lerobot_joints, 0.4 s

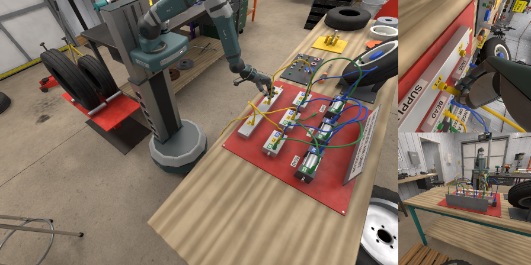R joints -20 55 105 -42 -73, 679 195 932, 78 -33 -53, 34 94 -8, 4, tips 15 33 125, 24 54 126, 8 50 126. Torso joints 738. Base. Camera 899 -576 1570, -45 44 -78, 77 63 -8
{"j1.pos": -19.9, "j2.pos": 55.0, "j3.pos": 105.3, "j4.pos": -42.1, "j5.pos": -73.3, "grip.pos": 4, "thumb_x.pos": 15.0, "thumb_y.pos": 33.1, "thumb_z.pos": 125.1, "index_x.pos": 24.0, "index_y.pos": 53.5, "index_z.pos": 125.7, "middle_x.pos": 8.3, "middle_y.pos": 49.7, "middle_z.pos": 126.0, "t1.pos": 738.4, "forward.pos": 0.0, "left.pos": 0.0, "turn_left.pos": 0.0}

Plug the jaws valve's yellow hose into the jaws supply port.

{"j1.pos": -19.9, "j2.pos": 56.5, "j3.pos": 104.4, "j4.pos": -42.8, "j5.pos": -73.3, "grip.pos": 0, "thumb_x.pos": 18.0, "thumb_y.pos": 65.2, "thumb_z.pos": 112.0, "index_x.pos": 21.0, "index_y.pos": 39.5, "index_z.pos": 119.7, "middle_x.pos": 4.3, "middle_y.pos": 34.7, "middle_z.pos": 117.9, "t1.pos": 738.4, "forward.pos": 0.1, "left.pos": 0.0, "turn_left.pos": 0.0}
